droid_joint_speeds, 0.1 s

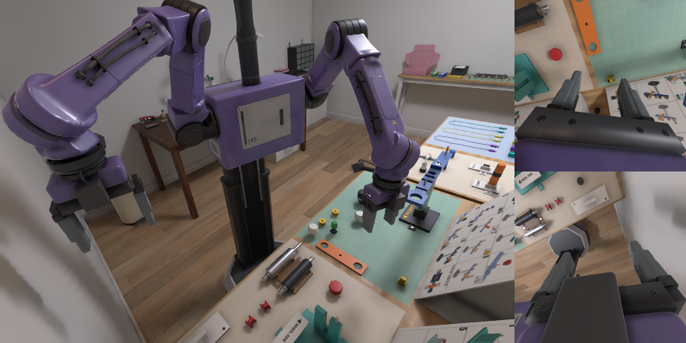R joints 159 -10 -49 103 48 -85 -28, 399 -471 397, 0 0 -100, 0 -100 0, 94. L joints 138 -13 15 90 13 -55 23, 528 87 197, 0 1 -100, 20 98 1, 59. Torso joints 788. Base. Camera 798 -388 682, -76 38 -53, 50 86 -10

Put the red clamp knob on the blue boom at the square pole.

[0.00, 0.00, 0.00, 0.00, 0.00, 0.00, 0.00, 0.00, -0.51, -0.22, 0.23, -0.47, -0.40, 0.08, 1.41, 0.35, 0.000, 0.000, 0.000, 0.00]
